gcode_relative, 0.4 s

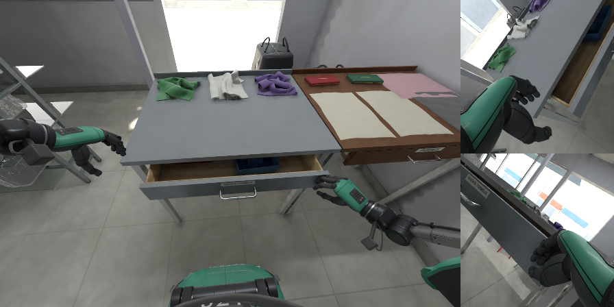R 390 -360 724, 53 31 -79, 69 39 61, 8, tips 15 35 124, 21 58 125, 4 59 125, -12 59 122, -27 61 109. L 439 294 903, 0 0 -100, -87 50 0, 60, tips 15 -10 125, 21 -84 125, 4 -84 125, -12 -85 121, -28 -87 109. Base. Head -5 42. Camera 147 -8 1266, 63 -6 -77, -9 -100 1

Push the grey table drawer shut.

T1 G91 G1 X30.1 Y-0.2 Z-0.3 A0.0 B0.0 C0.0 S8.2
T2 G91 G1 X0.0 Y0.0 Z0.0 A0.0 B0.0 C0.0 S59.8
